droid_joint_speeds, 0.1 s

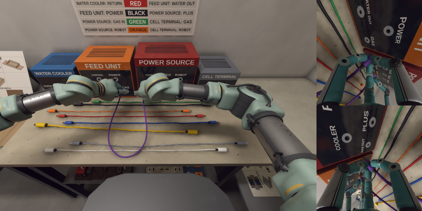R joints 79 14 -84 102 60 -89 -52, 612 69 117, 71 30 -64, -71 31 -64, 10, tips 0 -11 144, 13 5 145, -13 5 145. L joints 76 51 -80 114 59 -64 -76, 622 184 119, 74 -29 -60, 67 33 67, 11, tips 0 12 144, 14 -6 145, -12 -6 145. Torso joints 339. Base. Head 0 45. Camera 108 2 526, 71 0 -71, 0 -100 0

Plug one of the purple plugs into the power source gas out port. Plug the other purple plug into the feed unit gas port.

[-0.16, -0.05, -0.05, -0.38, -0.27, 0.41, -0.27, 1.00, 0.000, 0.000, 0.000, 0.000, 0.000, 0.000, 0.000, 0.000, 0.000, -0.18, -0.13, -0.02, -0.32, -0.22, 0.28, -0.15, 1.00, 0.000, 0.000, 0.000, 0.000, 0.000, 0.000, 0.000, 0.000, 0.000, 0.000, 0.000, 0.000, 0.00, 0.00, 0.00]
